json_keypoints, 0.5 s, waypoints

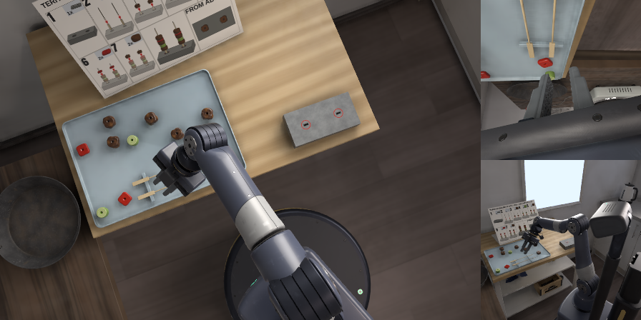R 527 72 925, 9 62 -78, -99 0 -11, 24. Base. Camera 360 -41 1869, 10 -7 -99, -66 -75 -1
{"arm": {"points": [515.8, -2.2, 1018.8, 548.6, 71.8, 927.5, 504.7, 71.9, 922.5]}, "base": [0.0, 0.0, 0.000]}

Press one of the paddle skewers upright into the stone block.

{"arm": {"points": [541.3, -18.2, 988.6, 589.7, 54.4, 903.2, 547.8, 68.7, 903.1]}, "base": [0.0, 0.1, 0.000]}
